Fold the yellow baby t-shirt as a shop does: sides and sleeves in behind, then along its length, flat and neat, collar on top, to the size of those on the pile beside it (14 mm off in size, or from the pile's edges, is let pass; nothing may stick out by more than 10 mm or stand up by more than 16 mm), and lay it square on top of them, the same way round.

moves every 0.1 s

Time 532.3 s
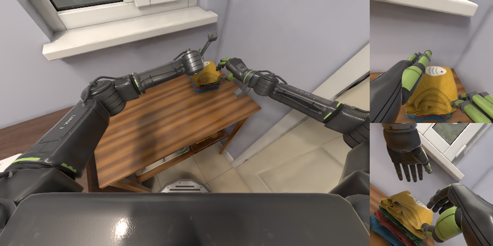C558 R545596379466573559457432559031t514524624i521570625m504570625r487571621l472572609e619566278 L530593385564569534547499412029t555396574i527356597m504347602r482355597l461379588e443567310 E500557

L505502503508511512500
L505504504508511512500e504492502
L505505504508511512500
L504505505508511512500
L504507506507511512500
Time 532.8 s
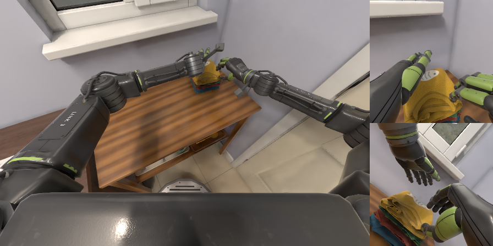C558 R545596379466573559457432559031t514524624i521570625m504570625r487571621l472572609e619566278 L533596388554578532525522406029t555396574i527356597m504347602r482355597l461379588e445563310 E500557

L503509507508511513500
L503509507508511512500
L503510506508511512500
L502511507508511512500
L501512507507510511500
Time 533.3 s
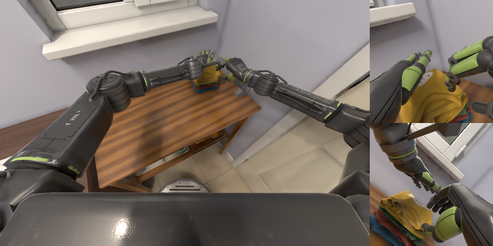C558 R545596379466573559457432559031t514524624i521570625m504570625r487571621l472572609e619566278 L534603392542584534498538408029t555396574i527356597m504347602r482355597l461379588e449562311 E500557

L500512507507510511500
L498512507507510511500
L497512507507510511500e509498500
L497512506507509510500e510498500
L495511506507509510500e508504499
